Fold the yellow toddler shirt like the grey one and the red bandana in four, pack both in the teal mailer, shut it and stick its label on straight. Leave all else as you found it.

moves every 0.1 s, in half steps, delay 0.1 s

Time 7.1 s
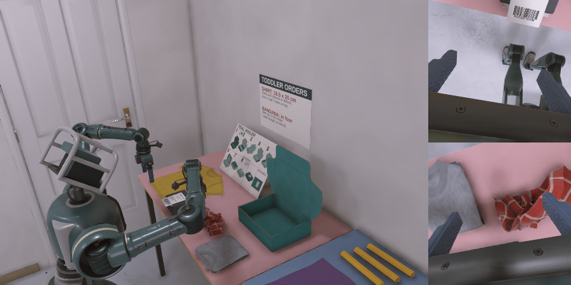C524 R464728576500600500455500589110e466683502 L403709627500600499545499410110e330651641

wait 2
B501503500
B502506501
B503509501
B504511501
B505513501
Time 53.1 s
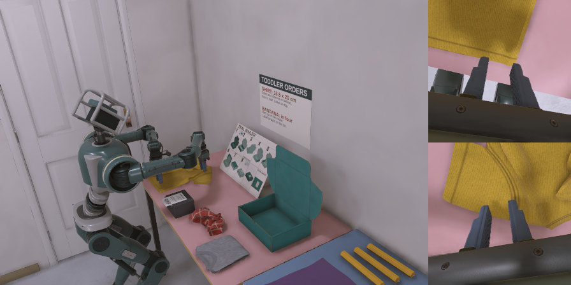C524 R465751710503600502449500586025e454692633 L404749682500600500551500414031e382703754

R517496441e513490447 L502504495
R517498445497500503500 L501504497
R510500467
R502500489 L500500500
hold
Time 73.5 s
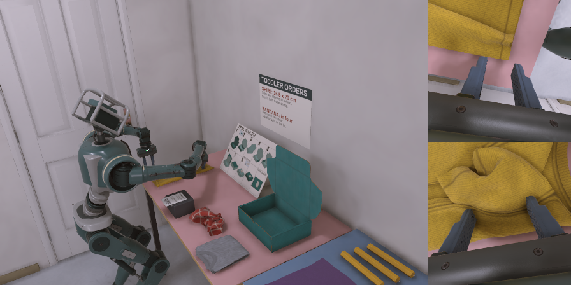C524 R452762731480591535587501548070e451708638 L383748726506599487411499454035e326704785

R504506488499504498500
R504506492497502499500
hold
hold
hold
R500504500500500500497
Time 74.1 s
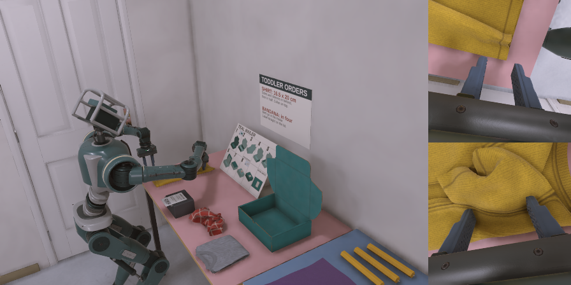C524 R452762729481591536589500546070e452708635 L383748726506599487411499454035e326704785

R500498500
R501490497499500498497
R500482500 L502500499
R500478500499498498496 L502500499
R500476500 L503502501499502498500
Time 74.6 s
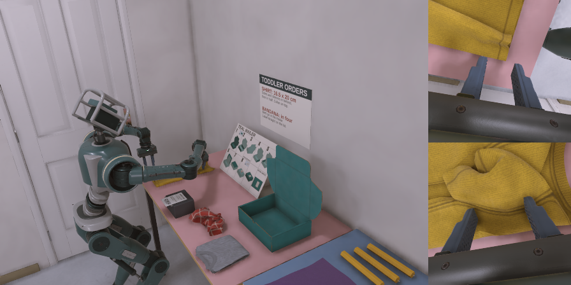C524 R453759729482592536589500546061e452707635 L383748726506599487411499454035e327704785

R499474496502500499496 L503502501
R490472491499500498500 L504502499
R478470480497500499494 L506502498
R456470467495500498500 L504504499
R435470453495502498495 L504506499
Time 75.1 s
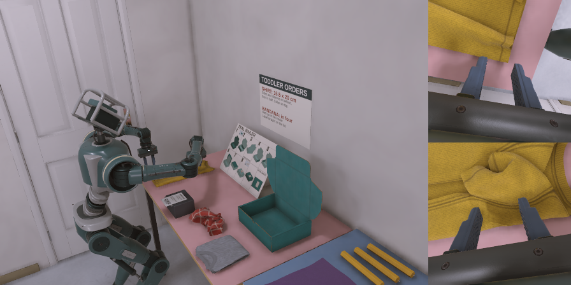C524 R449751726483592535589499546050e453703633 L384748726507599487411500454035e327704785

R425478450496502499500 L506506500497500499500
R426488452496500499500 L506504500
R430496457496500499500 L504504501
R430500459496500499496 L504504499
R434504462496500499500 L504504501499502498500
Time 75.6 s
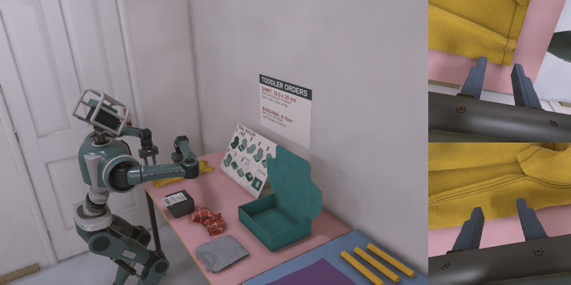C524 R428747712485594531589499545041e456699623 L386750726507599486411500454035e328705785

R434506464 L504504501
R435508466496502499500 L504504501
R437510467496502499496 L504504499
R440512468 L504504499498502501500
R443514469498500501500e498500507 L504504501
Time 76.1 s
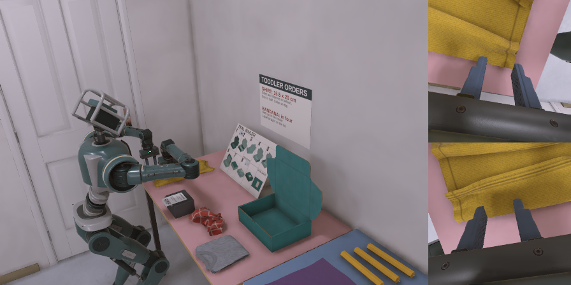C524 R410749702487595529590499544037e456699622 L387751726507599485410500456035e328706785

R448516474e499498509
R456514477497500499500 L503502501499500498500
R472508487
L500500500
hold
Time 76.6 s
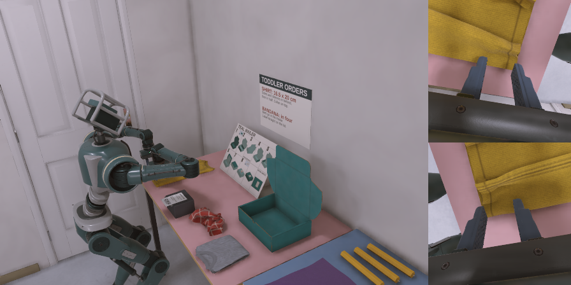C524 R401752698487595528590499544037e456699624 L388751726508598484410500456035e328707785

hold
R501510502 L500510500
R499522503501500502500 L499522498
R499528503 L501528497
R499528504 L501530497501500502500
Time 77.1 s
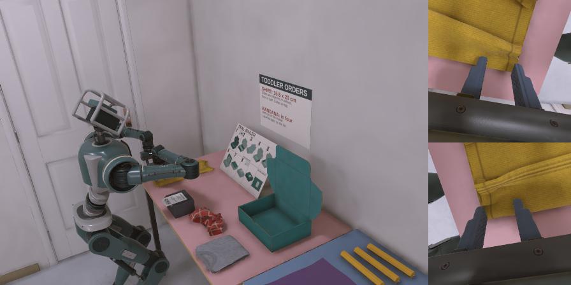C524 R401755698486595528590500544037e456700624 L387755725508598484410500456035e327708785

R499526503 L502528499
R499524503 L499524498
R501514502500500500497 L499514498
R500504500500500500496
hold
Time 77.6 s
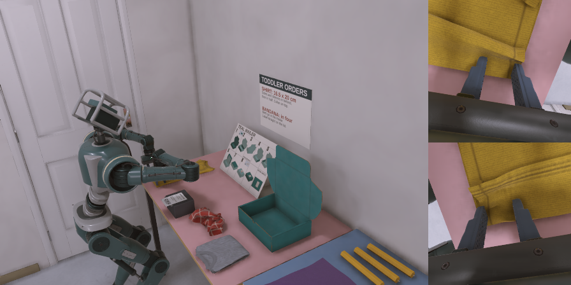C524 R400761699486595528590500544033e455704625 L388760725507599485410500456035e328711784

R500500500500500500503
hold
hold
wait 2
R500502500 L500504500
R500504500 L500506500
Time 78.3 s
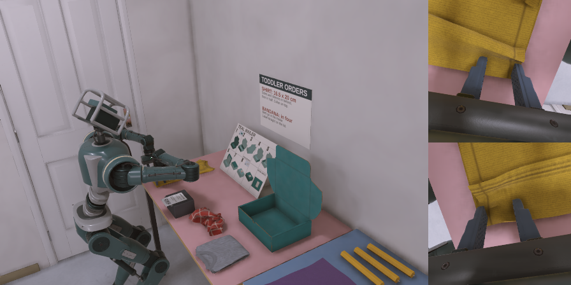C524 R400761699486595528590500544036e455704625 L388760725507599485410500456035e328711784

R499506503 L500506500
R499508503 L500506500
L500506500
R500506500500500500495 L501506497500500500497
L501506497
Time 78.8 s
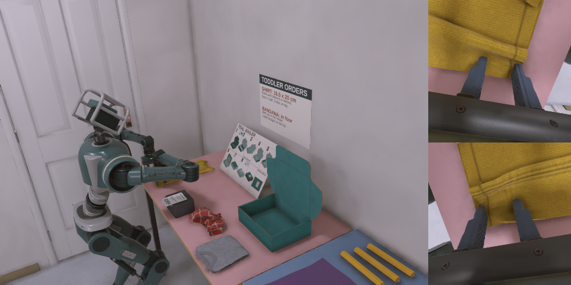C524 R400761699486595528590500544036e455705625 L388762725507599485410500456035e328711784

L500506500
hold
R500508500498500501496 L500506500500500500495
hold
R500506500500500500495 L500506500500500500496
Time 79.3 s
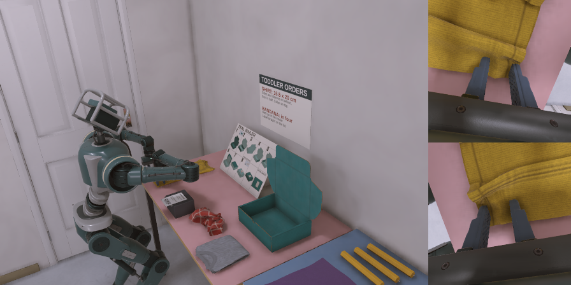C524 R400761699486595528590500544028e455705625 L388762725508599485410500456027e328711784

hold
R500506500498500501496 L500506500500500500495
hold
R500506500500500500495 L498506501501500502496
hold
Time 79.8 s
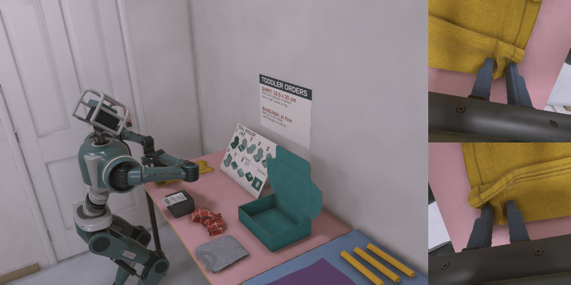C524 R400761699486595528590500544016e455705625 L388762725508598485410500456016e328711784

R500508500500500500495 L500506500500500500495
hold
R499506498498500501497 L500508500500500500497
hold
R500508500498500501497 L500506500501500502496
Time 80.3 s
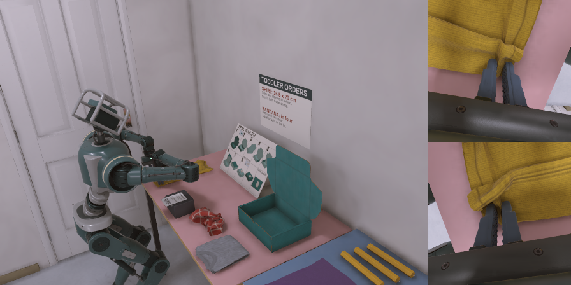C524 R400761699486595528590500544008e455705625 L388762725508599485410501456010e328711784

hold
hold
R502506499
hold
R503508501
hold
hold
R502506499
hold
R502508499
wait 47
R504494501501502497500 L501492502499500498500
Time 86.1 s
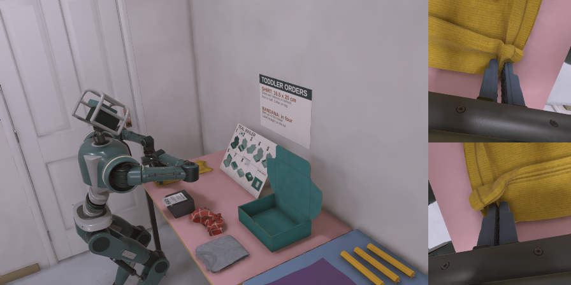C524 R400761699486595528590501544003e455705625 L388762725508599485410500456007e328711784

R506480500502502495500 L501480504501500496500
R504470501502502493500 L503470503502500495500
R507466502502504493500 L503466503504498492500
R508464504504504494500 L506464504504498492500
R508462504504502492500 L508464504502498495500
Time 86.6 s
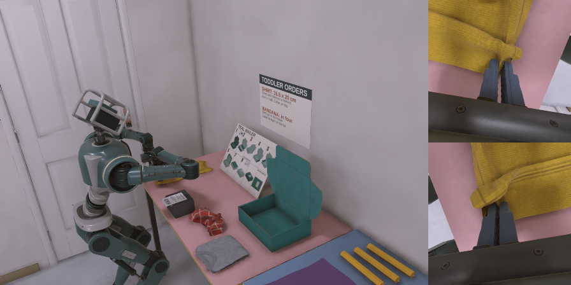C524 R402755699491595530591495542003e455700626 L388755726513598487411505455007e327708785

R512462504502502493500 L510462505502500495500
R513462508502502495500 L513462506502500493500
R515462507504502494500 L515462507502498493500
R518460509504502494500 L520462510504498494500
R520462510501502496500 L523462511
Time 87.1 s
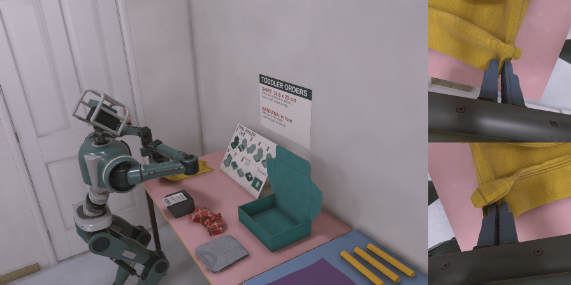C524 R405745701497594533591489540003e456695626 L391745727518598489412511454007e328705785

R526462512 L524462513501500497500
R526462514 L526462514
R531462515502500499500 L531464515
R533466516e501482491 L533466516
R536468517e500480494 L536468517
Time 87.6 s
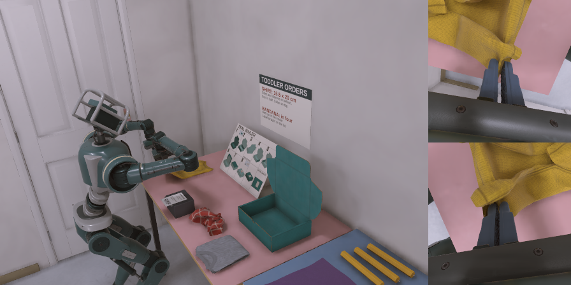C524 R412734704499594533591487539003e455689625 L399735730520598490412513454007e333701785

R536474517 L536472519
R538480518499500503500 L538478518498500501500
R541480519 L541482519499500503500
R543482521498498505500 L543484521499500504500
R546486522 L547486524498502505500
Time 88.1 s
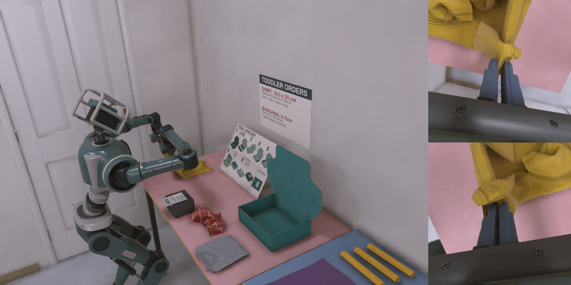C524 R423727710497594533591489540003e455686624 L410727736518598489412511454007e342697783

R549490523498498505500 L549488523498502505500
R546492522498498505500 L547492524498500505500e534490488
R546498522498498505500 L546498522498500505500e532490489
R546506522498498505500 L544506523498502505500e533496486
R543512521496498508500 L544512523496502506500e533500486
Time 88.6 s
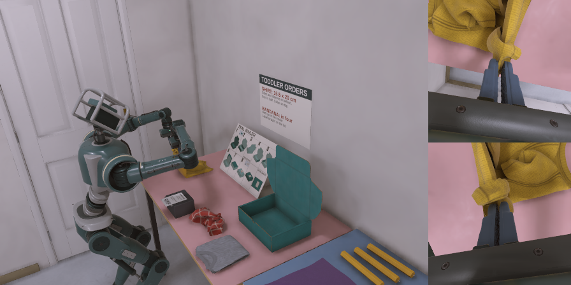C524 R436725716492595530591495542003e455687628 L423725742512598486411505455007e352695779

R543516521496498508500 L544518523496500508500
R543522521496496508500 L543522521496502508500
R541526519496496508500 L541524519496502508500
R538528518496498508500 L536528519496500508500
R536526517498498507500 L534528518498500507500
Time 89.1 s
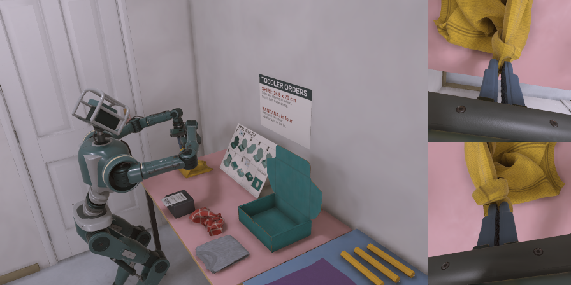C524 R448731722483595526589504545003e453692634 L435731748504598482410496457007e362696774

R533528516498498505500 L533528516498502505500
R530532513496498506500 L531530515498502505500
R526534514496498506500 L529534515498502505500
R524536513498498505500 L526536512498502507500
R520536510498498505500 L520536510498500507500
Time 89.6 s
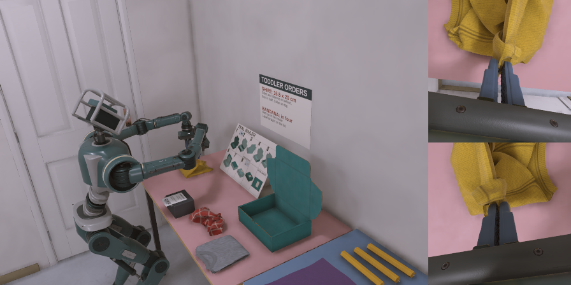C524 R456739726477595522588511546003e451696641 L443739752498598479410489458007e371699767

R517534507498498505500 L515534507498500505500
R513534506 L513534506
R510534505499500503500 L510534505499500503500
R508534504 L508534504
R505534502499500503500 L506534504499500503500
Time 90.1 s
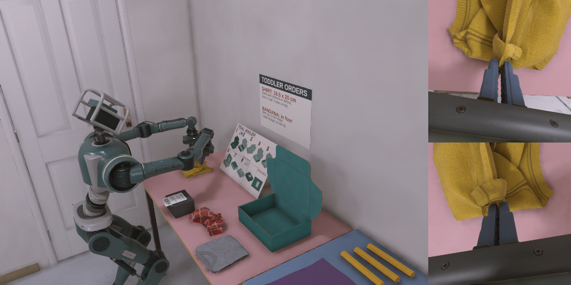C524 R460749727473594520587515547003e448700646 L447749754493597477410484459007e375702762

R505530502499498503500 L505530502
R503518501 L503518501
L500506500
hold
hold
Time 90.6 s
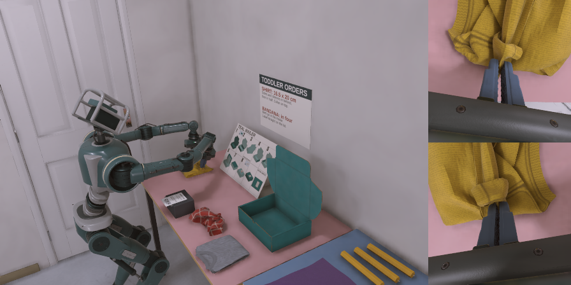C524 R461754728471594520586516548003e447702648 L447754754492597477410483459007e376704761

R503500501502502499506 L501500502500500500505
R503498501501502497512 L503500501499500498508
R503498503501500497500 L504498501501500497500
R504498505501500496510 L505498502503500497508
R506500504502502495500 L508498504503500497500
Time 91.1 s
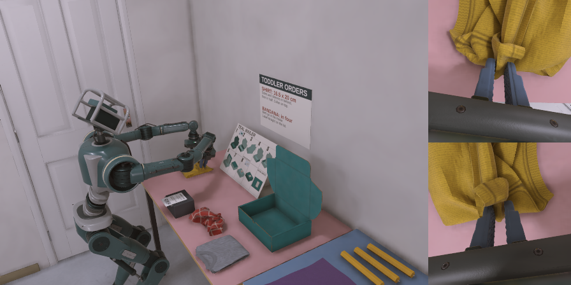C524 R461754728473594521587515547015e448702647 L448754754493597477410484459015e376704761

R506500504503502497508 L508500504501500497507
R508500504501502497500 L508500504501500497500
R508500506501500497503 L508500504502500495504
R508498506502500495500 L510498503502498495500
R510498505504502494500 L510498505502498495500
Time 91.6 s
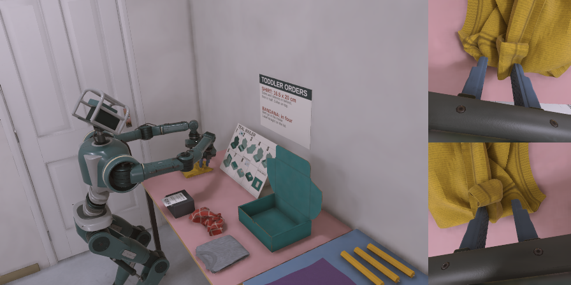C524 R463754730476594523588511547033e448702647 L450754756497598480410489459034e376703761

R515500505504504492500 L515498505504498492500
R517500507503504490500 L518500509505498490500
R518498509503504490500 L519500510505498490500
R518498509504504492500 L516500509504498492500e500494500
R516498509506502492500 L515498507504498492500e501490502
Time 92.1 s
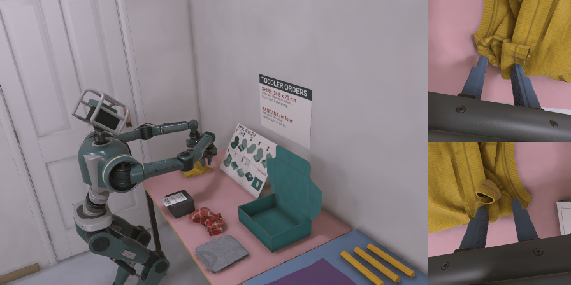C524 R467753731485595527590502544033e448701647 L455753758505598483410497457034e376703761

R513496506505502490500 L513496506505498490500
R510490503506504492500 L508490506505498490500
R507482502504504492500 L506482506504500492500
R506474500504502492500 L504474505504500492500
R505468496504502492500 L501468504504498492500
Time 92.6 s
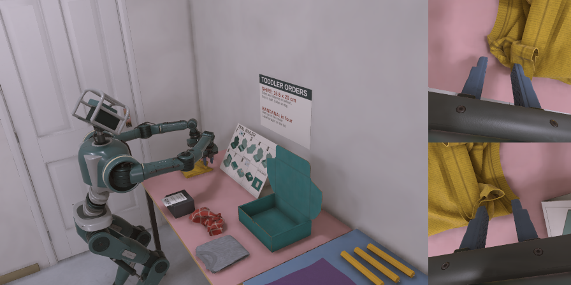C524 R470750733493595531591493541033e449699644 L457751759513598487411506456034e374701764

R503468490 L496468506502498495500
R500468483 L491470503
R496470476 L482468504
R494468466 L475466502
R492466458 L471466502
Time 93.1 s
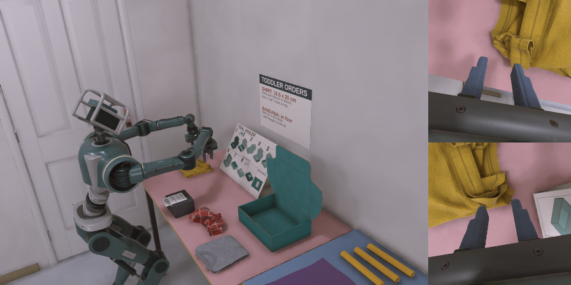C524 R471743729496595532591490540033e452696639 L455743760516598489411510455034e371699767

R489468457 L468470501
R493482473 L479482501
R497494491
L500500500
hold
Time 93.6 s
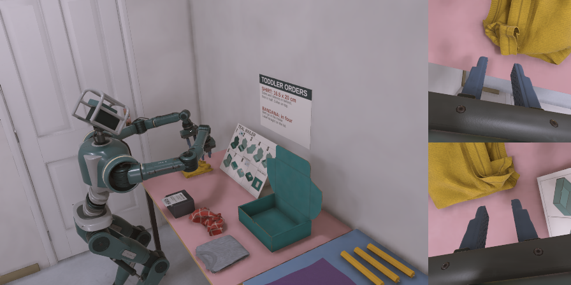C524 R469736721496595532591490540033e454693630 L449737761516598489411510455034e366697771

hold
hold
B500499500
B500496499
B500491498
B500487498
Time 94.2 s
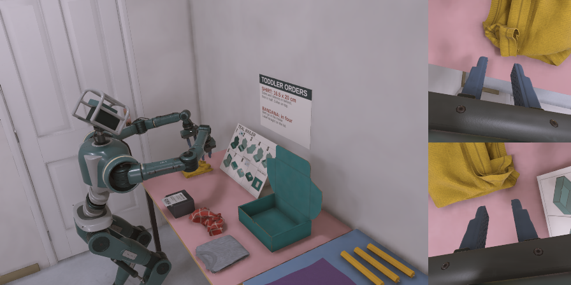C524 R470736719496595532591490540033e455693629 L451736759516598488411510455034e367697769

B500482497
B500478496
B499475495
B499472495
B499469494
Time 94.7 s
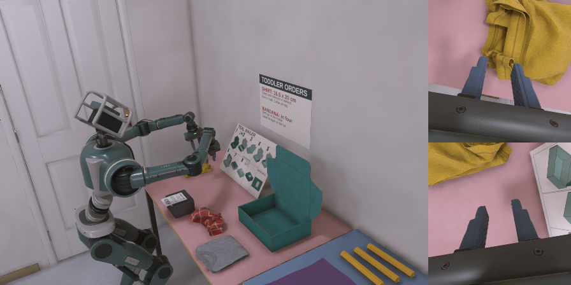C524 R476736708496595532592490539033e460693620 L457736748516598488410510456034e373697761

B500467494
B500465493
B500464493
B499463493
B499463493
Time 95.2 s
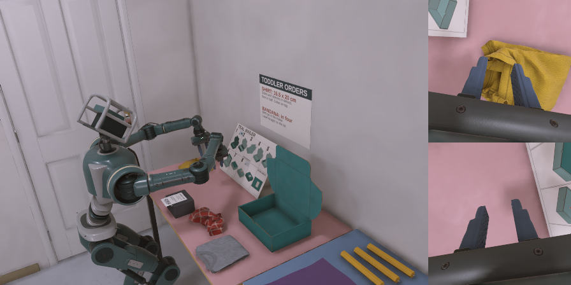C524 R488736686497595532593490536033e470693596 L471736727516598488409510459034e388697740

B499463493
B500464493
B500465494
B499468494
B499470494
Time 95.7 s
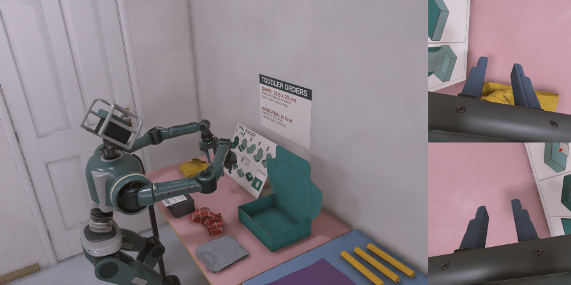C524 R499736665498595533594490534033e478693576 L482736706515598488408510461034e400697722

B500473495
B500476496
B500480496
B500484497
B500488498
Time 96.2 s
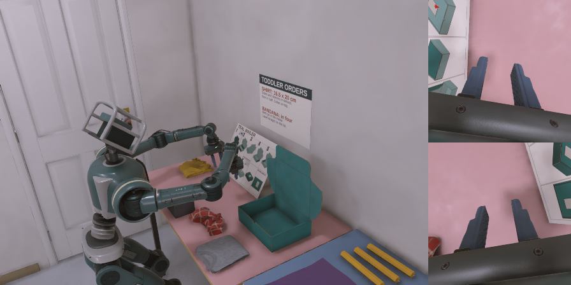C524 R505736652498595533594490533033e483693563 L489736693515598487408510463034e407697710

B500492498
hold
hold
hold
R497492480503498503503 L500500489496494506500
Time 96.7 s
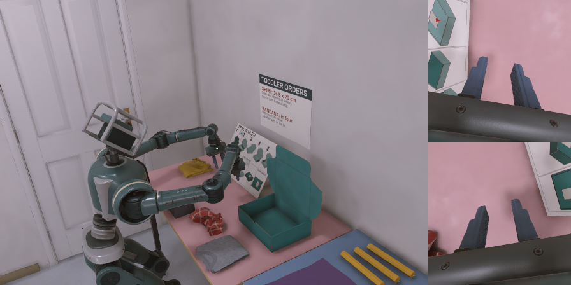C524 R506736650499595533594490532033e484693561 L491736691515598487408510463034e409697708

R494484460508498504506 L500500477489490510500
R495482449510496505500 L500500470488486513500
R493480450511496507503 L500502470486484515500
R492480448511496507500 L501502466484484516500
R493480443511494507504 L499502462484484516503
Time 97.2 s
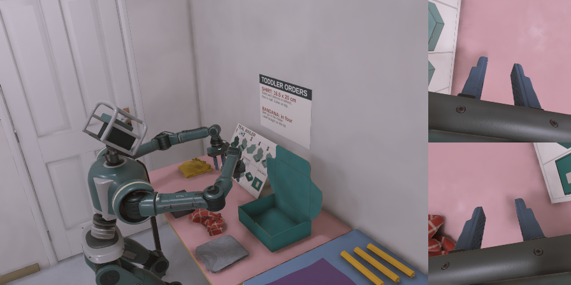C524 R505731637493591541594492534042e485694544 L491737683505597477413493451034e414697703

R492478441512494509500 L499504462484484516500
R492478441512496509504 L501504460483482517500
R494480441513494508500 L499504456481480519500
R494482441513494508503 L499506456481480519500
R496482440514494510500 L500506453481480519500
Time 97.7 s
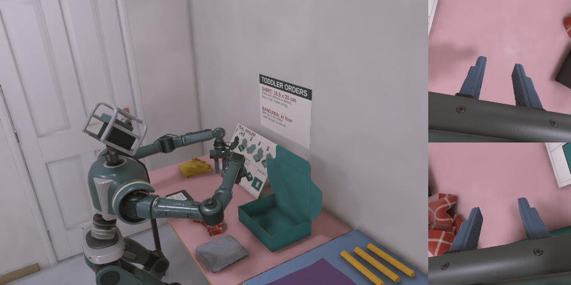C524 R503726621484585551592494538053e482697526 L490738672494592461426470440037e419699697

R496482440514494510503 L499506449481480519500
R498484441513496508500 L498506448483482519500
R497488444512496509500 L498508448483482517500
R497488444512496509500 L500508445483482517500
R500488445512498509504 L500512445483482517500
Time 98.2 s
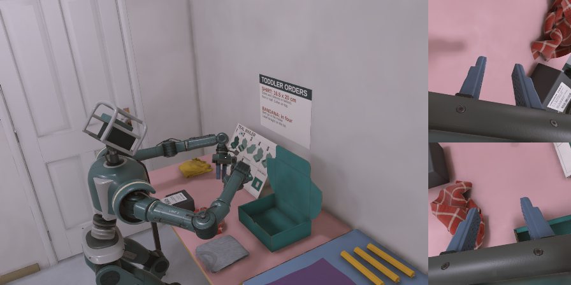C524 R502721605476576560591497541056e476700511 L490740657487582445445448435037e422704692

R500488447511498507500 L499512443484482516500e503520490
R499488449511498507500 L497514444484482516500e502522493
R499490449511498507500 L497516444484484516500e501522491
R500492451511498507503 L498518441484484516500e502530487
R500492453511498507500 L499518443484484516500e500532487
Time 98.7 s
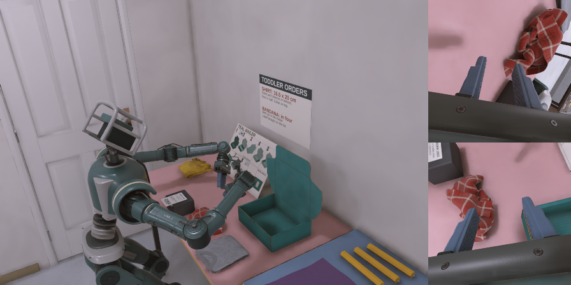C524 R502718592470568567591498542063e470700502 L490743643485572432463433436037e423709689

R502492457511498507500 L498518446484484514500e499530492
R502492459511498507500 L498518446486486514500
R501496461511500507500 L498518446488486513500
R503498465509500507500 L498518448488486513500
R502496470508498506503 L498518452488488513500
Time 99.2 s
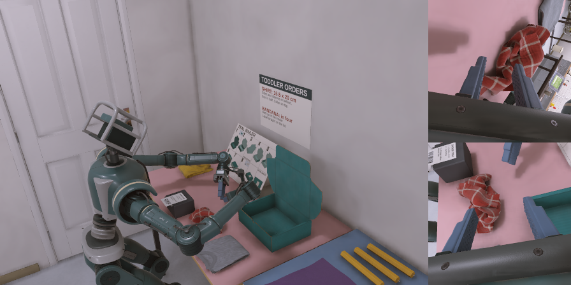C524 R502717580466559573590499543063e464701495 L489748628487561422482421442037e422717686

R503496471508498506500 L499518454489488510500
R504498475508498504500 L499516460491490510500
R501500485 L498510477494494506500
hold
L500500500
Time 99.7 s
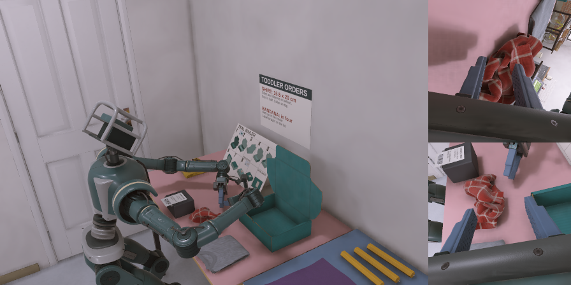C524 R503716574463553576590499544066e461701492 L489752618489553416494415448037e421724683

hold
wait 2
L499502492
L500502483500500500495
L499504479
L499504479501500497494
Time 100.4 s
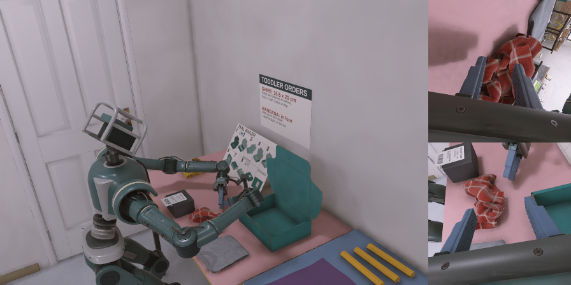C524 R503716574463553576590500544066e461701492 L489752616489553416493415448031e422725682

L498504477
L498504475500500500500
L500504475
L500502475
L498502477
